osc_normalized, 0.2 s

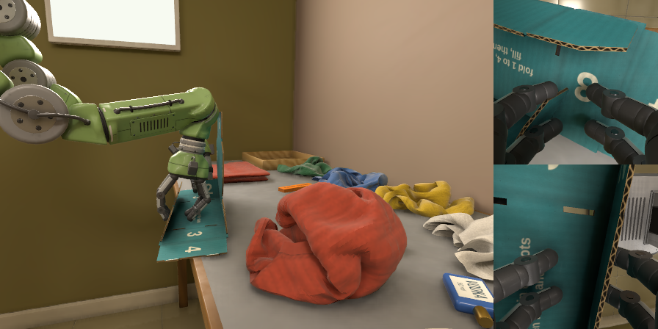R 474 -66 19, -20 -1 -98, -98 -1 20, 39, tips 19 -22 142, 18 33 147, -18 28 146, -18 -20 144. L 554 116 36, 1 -39 -92, -4 92 -39, 23, tips 18 16 146, 18 -23 148, -18 -19 148, -18 16 146. Base. Camera 428 -740 241, 30 94 -16, 95 -30 0

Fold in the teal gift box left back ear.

[-0.001, -0.002, 0.001, 0.000, 0.000, 0.000, 0.21, 0.000, -0.008, 0.001, 0.000, 0.015, 0.001, 0.000, 0.015, 0.002, 0.000, -0.007, 0.001, -0.032, 0.221, 0.004, 0.055, -0.008, 0.002, 1.00, 0.000, 0.000, 0.000, 0.000, 0.023, -0.015, 0.000, 0.000, 0.000, 0.000, 0.000, 0.000, -0.002, -0.001, -0.001]
